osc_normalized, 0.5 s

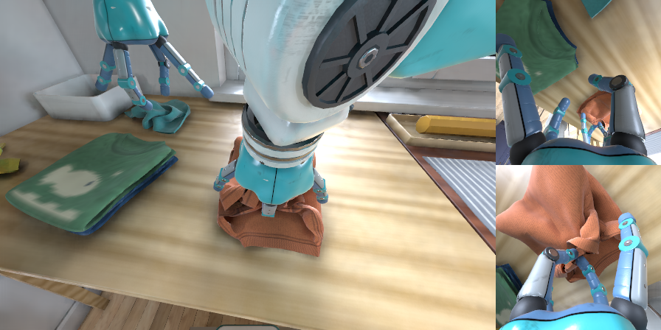R 328 -30 55, 33 -4 -94, -93 13 -33, 0, tips 0 -9 121, 76 0 122, 0 4 118, -75 0 122. L 461 156 144, 0 0 -100, 99 -15 0, 44, tips 0 29 123, 95 0 109, 0 -28 123, -93 0 111. Base. Head 0 42. Camera 161 0 257, 74 0 -67, 0 -100 0

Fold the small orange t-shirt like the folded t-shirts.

[-0.019, 0.006, -0.064, 0.000, 0.000, 0.000, 1.00, 0.000, 0.000, 0.000, 0.000, 0.000, 0.000, 0.000, 0.000, 0.000, 0.000, 0.000, 0.000, 0.000, 0.000, 0.000, 0.000, 0.000, 0.000, 0.30, 0.000, 0.000, 0.000, 0.000, 0.000, 0.000, 0.000, 0.000, 0.000, 0.000, 0.000, 0.000, 0.000, 0.000, 0.000, 0.000, 0.000]
